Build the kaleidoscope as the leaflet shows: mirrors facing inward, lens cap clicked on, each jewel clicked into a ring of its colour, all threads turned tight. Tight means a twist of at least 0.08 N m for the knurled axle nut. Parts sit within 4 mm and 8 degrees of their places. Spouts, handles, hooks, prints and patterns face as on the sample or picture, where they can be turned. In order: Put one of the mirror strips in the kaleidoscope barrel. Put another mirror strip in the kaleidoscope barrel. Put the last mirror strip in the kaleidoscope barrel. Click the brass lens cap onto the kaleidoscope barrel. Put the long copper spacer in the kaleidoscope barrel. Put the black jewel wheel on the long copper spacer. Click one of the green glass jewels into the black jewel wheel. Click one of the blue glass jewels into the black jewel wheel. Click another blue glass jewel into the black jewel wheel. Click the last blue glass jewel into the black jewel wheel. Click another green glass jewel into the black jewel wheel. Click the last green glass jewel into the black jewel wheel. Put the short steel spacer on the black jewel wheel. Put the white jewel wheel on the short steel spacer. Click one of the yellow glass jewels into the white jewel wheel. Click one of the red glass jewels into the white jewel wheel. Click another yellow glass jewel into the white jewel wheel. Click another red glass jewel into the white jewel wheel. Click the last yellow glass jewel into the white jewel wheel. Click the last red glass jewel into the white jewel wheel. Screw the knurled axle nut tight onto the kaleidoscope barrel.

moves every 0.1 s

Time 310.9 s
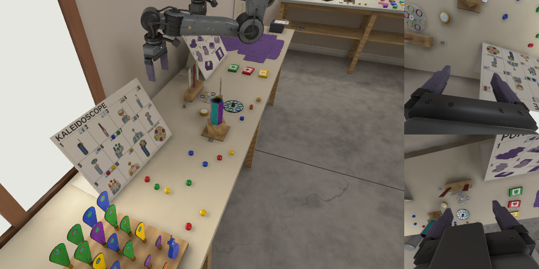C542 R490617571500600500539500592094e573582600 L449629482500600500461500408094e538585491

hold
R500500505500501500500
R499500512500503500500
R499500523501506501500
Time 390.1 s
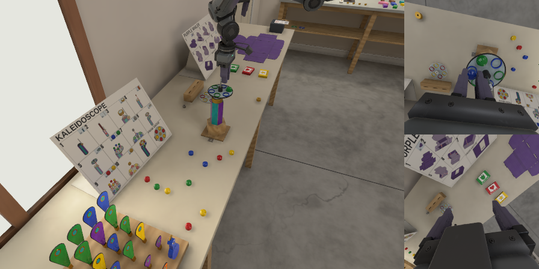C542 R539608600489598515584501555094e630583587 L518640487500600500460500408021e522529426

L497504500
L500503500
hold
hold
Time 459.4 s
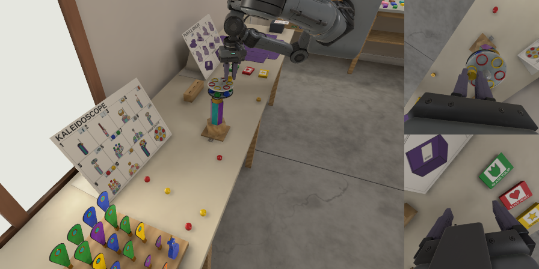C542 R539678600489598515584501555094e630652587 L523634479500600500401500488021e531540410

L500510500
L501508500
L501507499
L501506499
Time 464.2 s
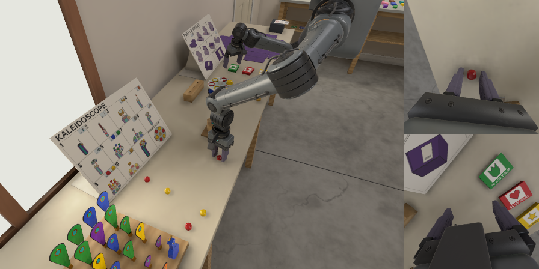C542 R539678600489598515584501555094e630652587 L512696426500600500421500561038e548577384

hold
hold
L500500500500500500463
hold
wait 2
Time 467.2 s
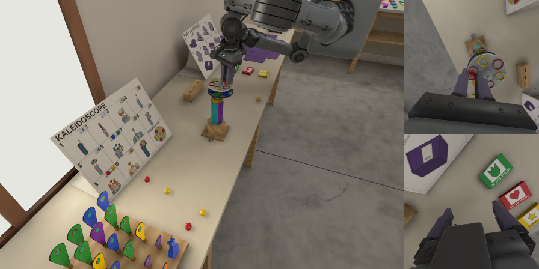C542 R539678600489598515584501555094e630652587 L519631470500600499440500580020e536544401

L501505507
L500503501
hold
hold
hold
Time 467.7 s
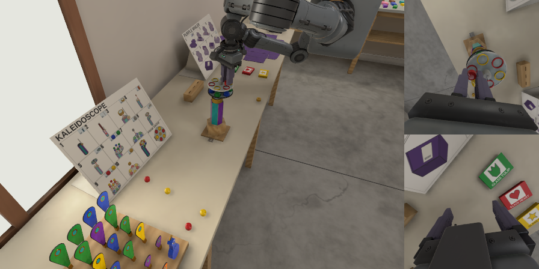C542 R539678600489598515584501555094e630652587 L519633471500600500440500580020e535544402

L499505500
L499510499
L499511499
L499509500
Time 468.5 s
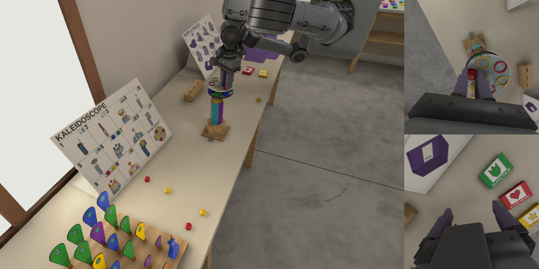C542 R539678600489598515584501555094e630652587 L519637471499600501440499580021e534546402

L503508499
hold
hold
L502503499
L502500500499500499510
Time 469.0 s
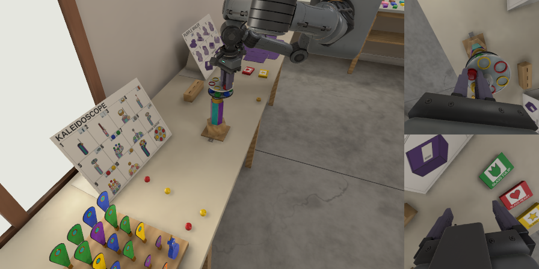C542 R539678600489598515584501555094e630652587 L519637471499600501440499580020e534547402

L502499500499500499509
hold
hold
hold
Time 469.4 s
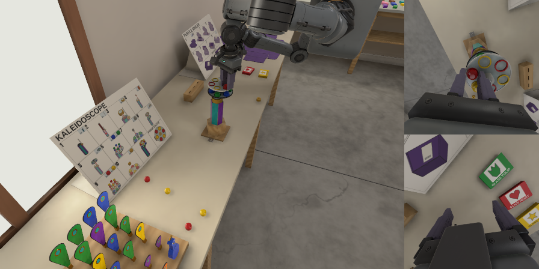C542 R539678600489598515584501555094e630652587 L519637471500600500440500580029e534546402

hold
L500499500
L500492500
L499483499
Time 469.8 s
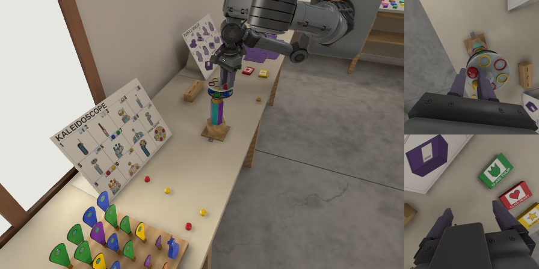C542 R539678600489598515584501555094e630652587 L519635471500600500440500580029e534546402

L496473495e509490495
L492471488499500501500e512491491
L485491477e512505484
L479516468499500501500e510518481
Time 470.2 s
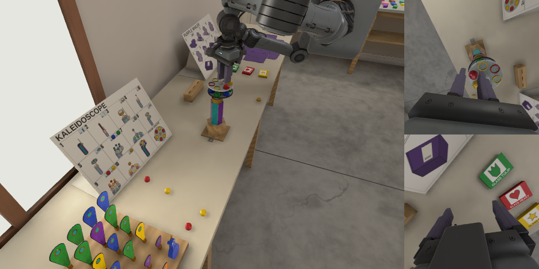C542 R539678600489598515584501555094e630652587 L514628463499600500440500580029e539544397

L476527463498500502500
L476529463498500502509
L476530463498500502500
L476530463498500502500
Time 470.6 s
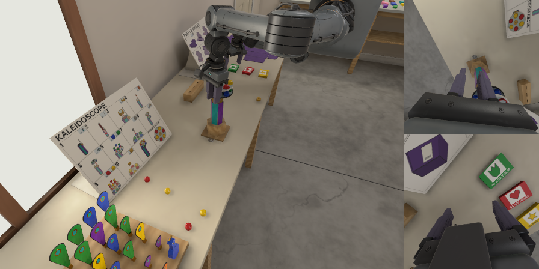C542 R539678600489598515584501555094e630652587 L503641447497600497440500580029e543554390

L476529463499500502500
L476529463499500503500e508522491
L476529463498500503500e506521493
L476529464498500502500e504519494
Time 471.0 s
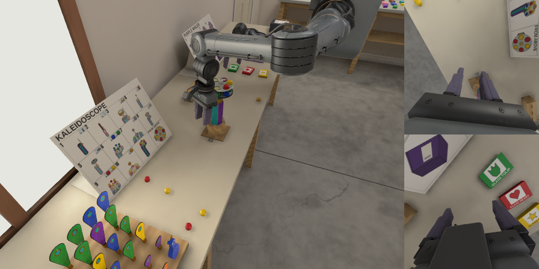C542 R539678600489598515584501555094e630652587 L493654431494600495440500580038e546563386

L475529463498500502500
L475530463498499503500
Re500501500 L475529463e499511500
L476529464499500503500e496512502
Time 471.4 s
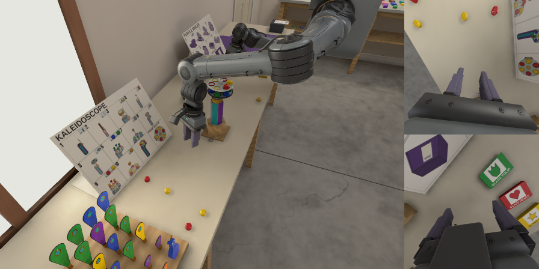C542 R539678600489598515584501555094e630652587 L482666414492599493439500580038e546569385

L476529464498500503500e493509504
L475528464e489508509
L475529464499500502500
L476529464498500503500
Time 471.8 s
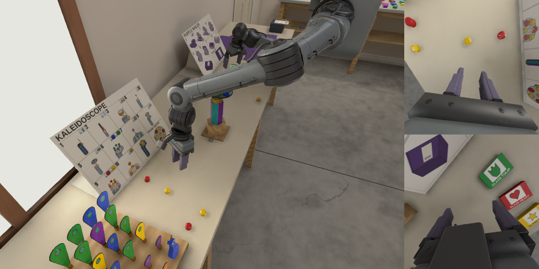C542 R539678600489598515584501555094e630653587 L471679398489599491439500579038e542573389

L477527466498500503500
L478525469
L482519477499500502500
L488513485
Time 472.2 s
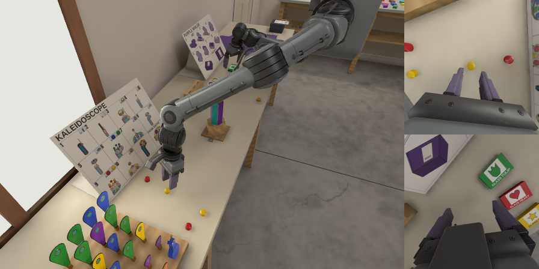C542 R539678600489598515584501555094e630653587 L463688387487599489439500580038e535578396

L495507493
hold
hold
L498507499
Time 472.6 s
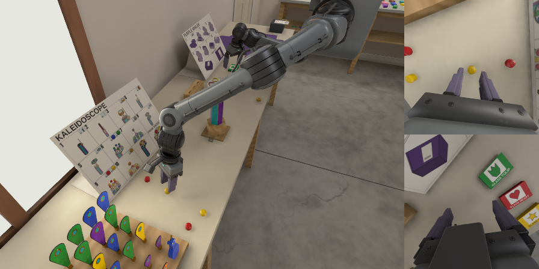C542 R539678600489598515584501555094e630653587 L462690385486598489439500579038e534579397

L497515498
L498515498
L498510499
L499505499
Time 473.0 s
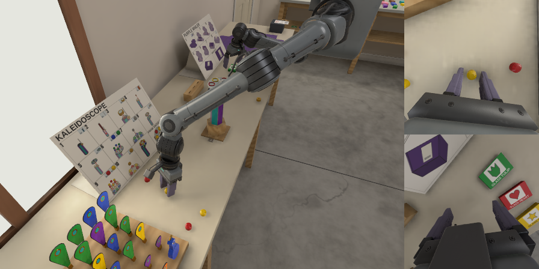C542 R539678600489598515584501555094e630653587 L461696384486598489439500580038e531583401

hold
hold
L500500500500500500462
hold
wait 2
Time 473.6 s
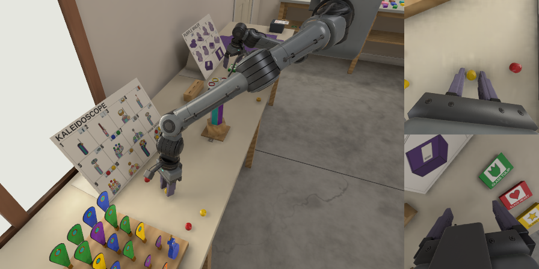C542 R539678600489598515584501555094e630653587 L461696384486598489439500580026e531584401

hold
hold
L500499500
L501492502
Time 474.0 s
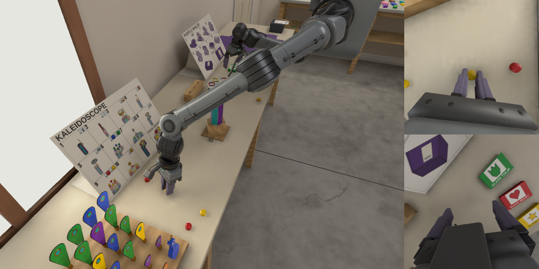C542 R539678600489598515584501555094e630653587 L461695384486598489439500580021e531583401

L502483507
L504475519
L508471531
L510469539
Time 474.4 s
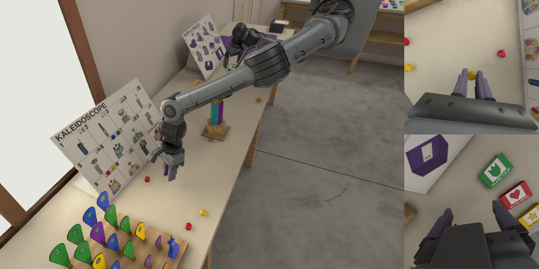C542 R539678600489598515584501555094e630653587 L464684394486598489439500580021e535577395

L510468541
L510467542
L510467542
L511467541
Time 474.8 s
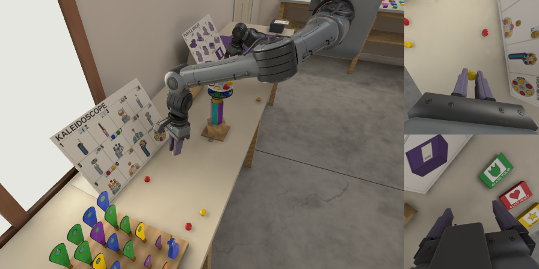C542 R539678600489598515584501555094e630653587 L468671410485598489439500580021e539572391

L511467541
L510467542
L510467542
L510467542
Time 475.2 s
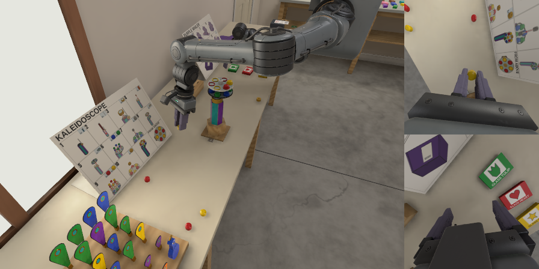C542 R539678600489598515584501555094e630653587 L473654431485598489439500580021e537568393

L510467542e488481514
L510467542500501500500e487471518
L511468541e488469520
L514470542e489471521
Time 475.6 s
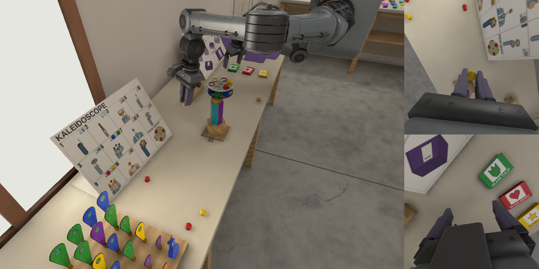C542 R539678600489598515584501555094e630652587 L478640449485598489440500580021e532557400

L517473543e490467524
L523478543e492467525
L528483542e494470525
L533491540e494478524
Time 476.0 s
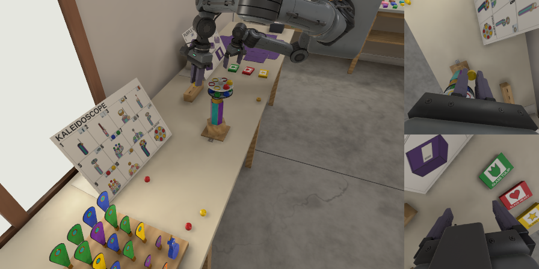C542 R539678600489598515584501555094e630652587 L489631468485598489440500580021e529543411

L536496539e494480527
L536499537e495480527
L534500533e495485526
L525503524e495493520
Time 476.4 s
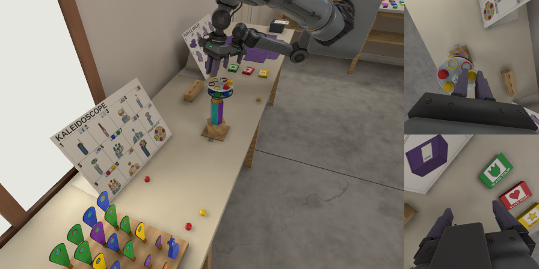C542 R539678600489598515584501555094e630652587 L505630483485598489440500580021e526535423

L516506515
L507505507
L502503502
L500502500
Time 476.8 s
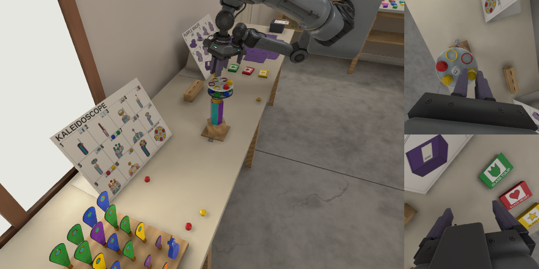C542 R539678600489598515584501555094e630652587 L508632486485598489440500580021e525535427

hold
hold
hold
L500505500
L500510500
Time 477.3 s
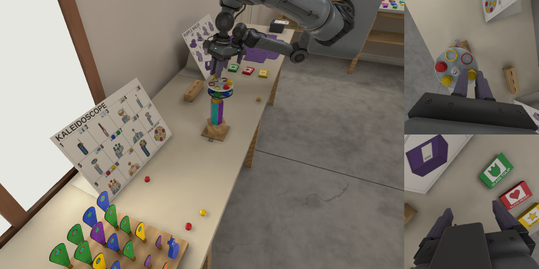C542 R539678600489598515584501555094e630652587 L508633486485598489440500580021e525535427

L500510501
L500508501
L500507500
L500506499
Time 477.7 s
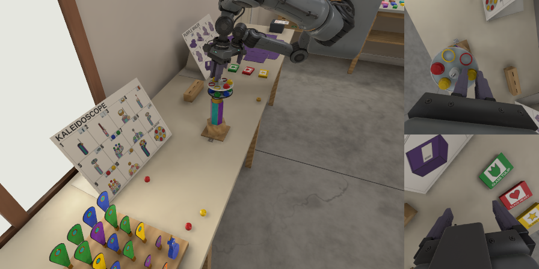C542 R539678600489598515584501555094e630652587 L508637486485598489440500580021e523537428

L500507498
L501508498
hold
hold
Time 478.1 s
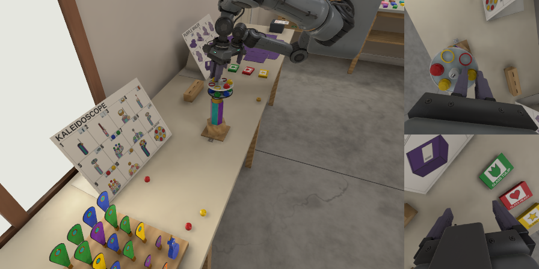C542 R539678600489598515584501555094e630652587 L507637486485598489440500580021e523538428

hold
L501503498
L500500498500500500510
L500499499500500500509
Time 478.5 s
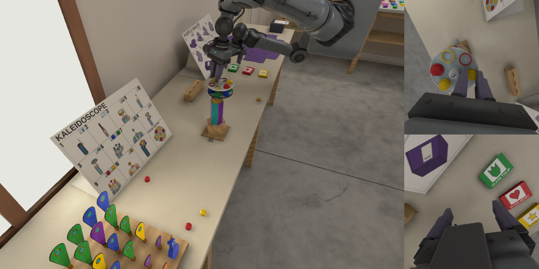C542 R539678600489598515584501555094e630652587 L507637486485598489440500580021e523538428

hold
hold
hold
hold
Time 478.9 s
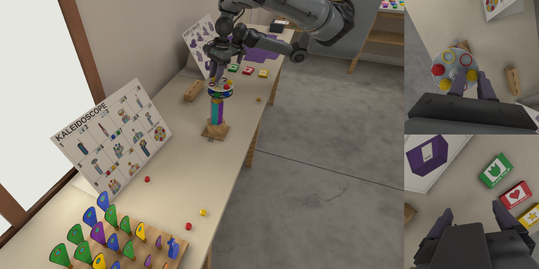C542 R539678600489598515584501555094e630652587 L507637486485598489440500580030e523538427

L500498500
L500491500
L499482499
L495474493500501500500e510487489
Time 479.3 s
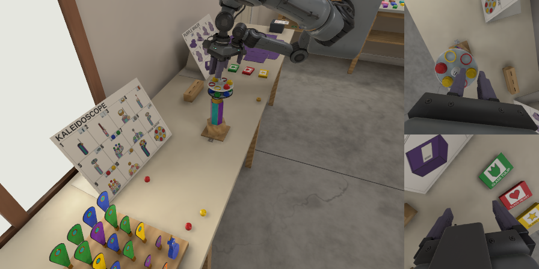C542 R539678600489598515584501555094e630652587 L507631485485598489440500580030e525536426

L490472486500502500500e513488483
L482492475499504501500e509502479
L475517466498506501500e505515475
L473528463499506501500e504521474
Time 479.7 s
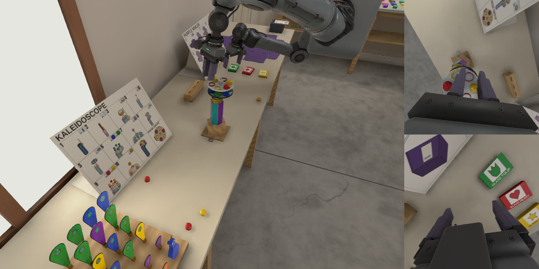C542 R539678600489598515584501555094e630652587 L498631473484598489446500584030e529536417

L473529462499506502508e505521474
L472529462499506503500e506522475
L472529463499506503500e506529475
L473529463499507502500e507534474
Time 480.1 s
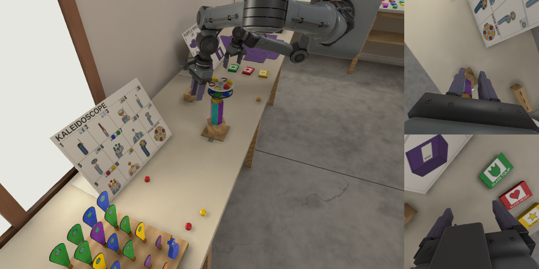C542 R539678600489598515584501555094e630652587 L486644457480597490454500589038e531547406

L473528463499507502500e508536476
L472528463499506503500e509531480
L472529463499506503500e510530482
L472529463499506503500e509529485
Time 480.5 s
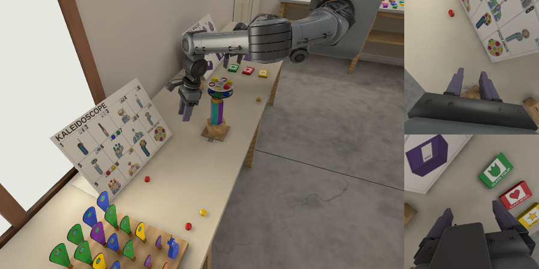C542 R539678600489598515584501555094e630652587 L474657440476597490463500593038e534561397

L473529462499506502500
L472528462499506503500
L472528463500506503500e503515496
L472528464500507503500
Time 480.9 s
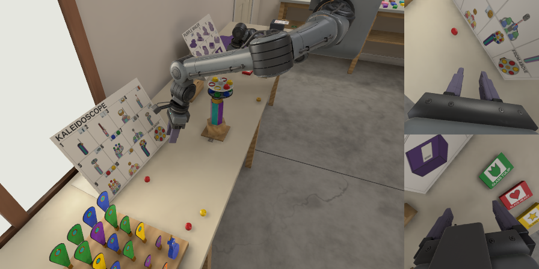C542 R539678600489598515584501555094e630652587 L462670424472596492472500596038e536569394

L472528464500507503500
L472527464500506503500
L472528464499506502500
L473528466499506502500
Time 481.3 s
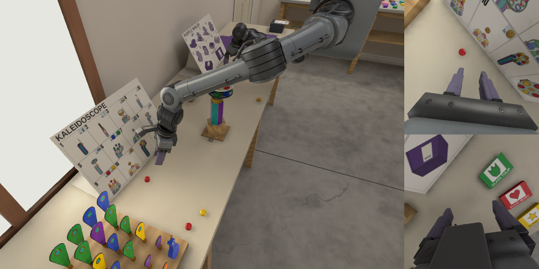C542 R539678600489598515584501555094e630653587 L449682407469595494481501598038e533575397

L475526469500506503500
L481519477500505503500
L487513485500503502500
L492507494
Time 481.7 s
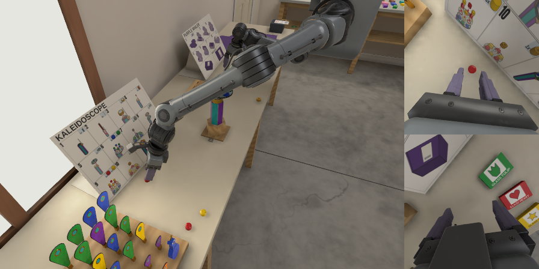C542 R539678600489598515584501555094e630653587 L442690398466594495487500599038e529582404

L497502499
hold
hold
L498508501
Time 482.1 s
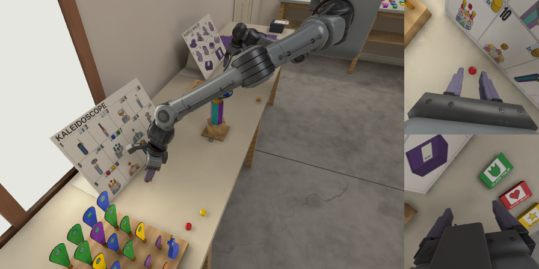C542 R539678600489598515584501555094e630653587 L441690398466594495487500599038e528582404

L496515502
L496515502
L496511500
hold
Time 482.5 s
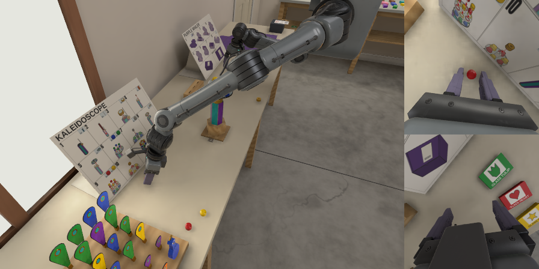C542 R539678600489598515584501555094e630653587 L440696398466594496487500599038e526588409

L499501500
hold
L500500500500500500463
hold
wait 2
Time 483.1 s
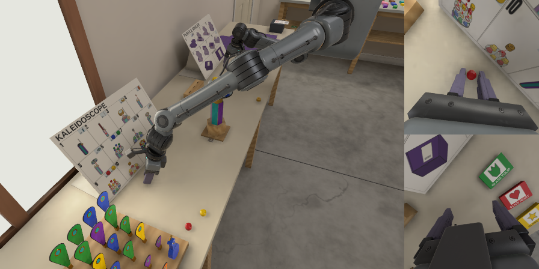C542 R539678600489598515584501555094e630653587 L440696398466594496487500599022e526588410

hold
hold
L500499500
L501492502500501500500
L504483505500503500500
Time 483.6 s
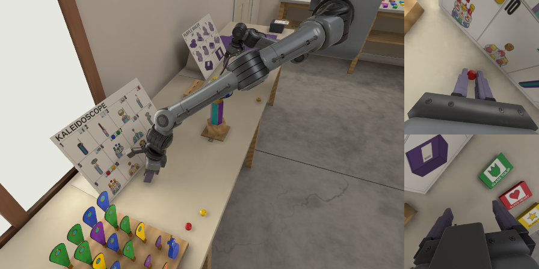C542 R539678600489598515584501555094e630653587 L440694399466594496488500599021e527587408

L511474514500508500500
L519469524500513500500
L523467530500516499500
L525466532501517499500
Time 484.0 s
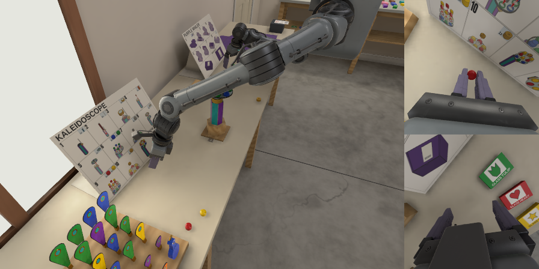C542 R539678600489598515584501555094e630653587 L447681408465594501505501600021e534576397

L525464533501518499500
L526464533500518499500
L525464533500518500500
L525465533500518500500
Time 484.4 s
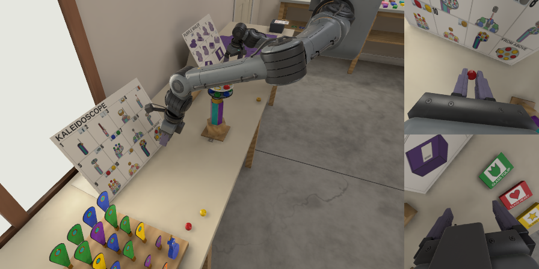C542 R539678600489598515584501555094e630653587 L459665422467594511532500595021e544571387

L526465533500517499500
L526464533500517499500
L525464533500518499500
L525464533500518499500
